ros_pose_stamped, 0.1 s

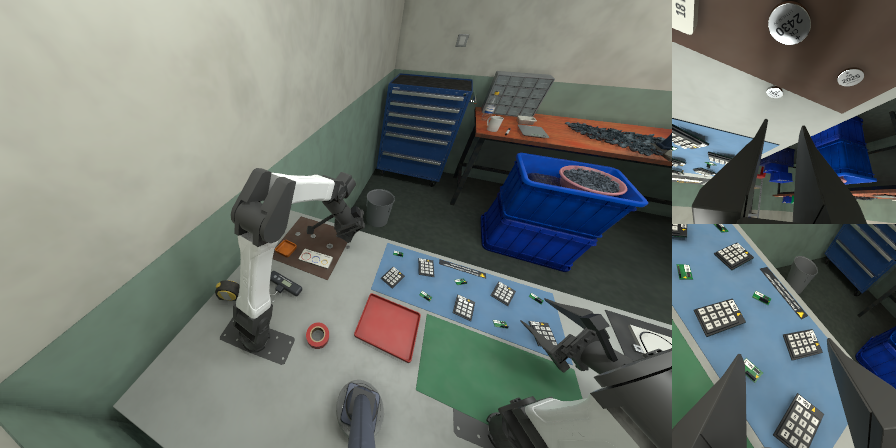R 295 -358 121, 75 46 -47, 66 -53 53, 75. L 459 161 43, 19 -48 -86, 96 28 5, 29. Camera -82 26 647, 68 23 -69, 32 -95 0
right_pose: {position: {x: 0.2953, y: -0.3575, z: 0.1209}, orientation: {x: 0.708, y: 0.484, z: 0.514, w: 0.025}}
right_gripper: {position: 0.0750}
left_pose: {position: {x: 0.4589, y: 0.1609, z: 0.0429}, orientation: {x: 0.583, y: 0.767, z: -0.140, w: 0.229}}
left_gripper: {position: 0.0295}

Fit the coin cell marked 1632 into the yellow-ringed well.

left_pose: {position: {x: 0.4551, y: 0.1605, z: 0.0367}, orientation: {x: 0.612, y: 0.747, z: -0.148, w: 0.213}}
